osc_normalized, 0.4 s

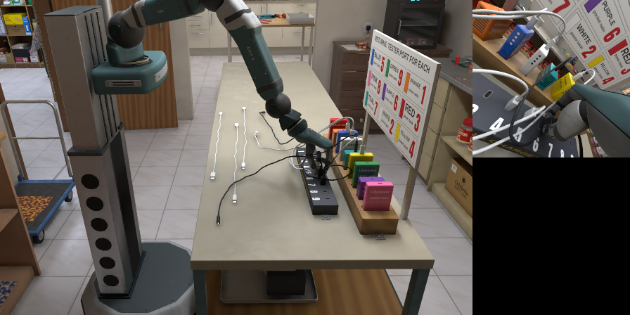R 665 -240 63, 9 -16 -98, 96 -24 13, 2, tips 10 35 124, 17 58 126, 7 45 63. Base. Camera 438 -1291 639, -3 89 -45, 100 2 -1

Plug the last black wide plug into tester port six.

[0.001, 0.013, -0.009, 0.000, 0.000, 0.000, 1.00, 0.000, -0.012, 0.009, 0.000, 0.013, 0.010, 0.000, 0.000, 0.000, 0.000, 0.000, 0.000]
